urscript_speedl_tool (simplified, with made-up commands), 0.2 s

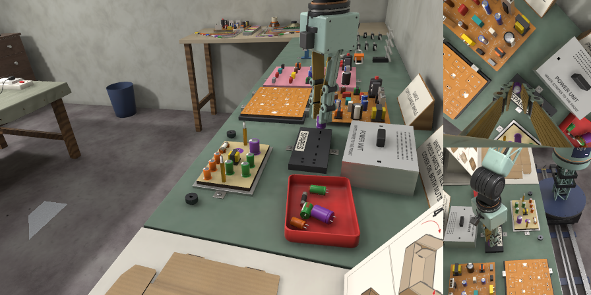R 232 340 778, 0 100 0, 26 0 -96, 23. Camera 417, -4 48 88, 100 9 0

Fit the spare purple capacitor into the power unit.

speedl(in_tool([-0.013, -0.001, -0.175, 0.00, 0.00, 0.00]), a=5)
rq_move(236)
